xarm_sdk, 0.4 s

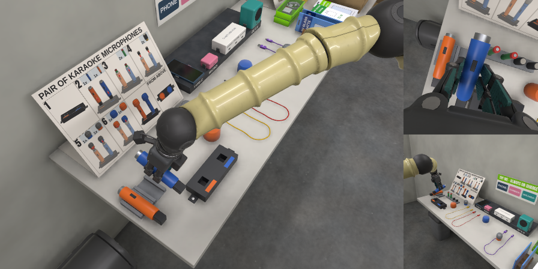R 822 228 115, 32 8 -94, 24 -97 -1, 34. Base. Camera 427 439 815, 45 -42 -79, -67 -74 1
arm.set_servo_cartesian([822.0, 227.8, 115.2, -179.6, -19.2, 13.7])
arm.set_gripper_position(261)
base.move(0.0, 0.0, 0.0)

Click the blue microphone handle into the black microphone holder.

arm.set_servo_cartesian([806.1, 184.6, 134.4, -179.6, -36.4, 14.2])
arm.set_gripper_position(8)
